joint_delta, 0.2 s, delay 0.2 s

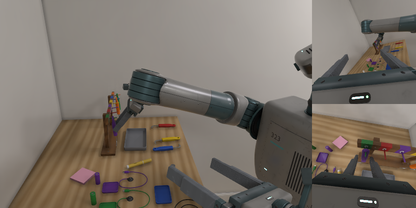R joints 111 1 99 124 114 81 -110, 482 -626 948, 57 -22 -79, -36 -93 0, 46. L joints 54 34 -21 133 -90 57 -12, 491 23 1172, 21 -97 -7, -94 -19 -28, 128. Torso joints 593. Base. Camera 744 345 1495, -40 -83 -40, -90 43 1

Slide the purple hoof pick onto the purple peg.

R491498508476510488522500 B500500500
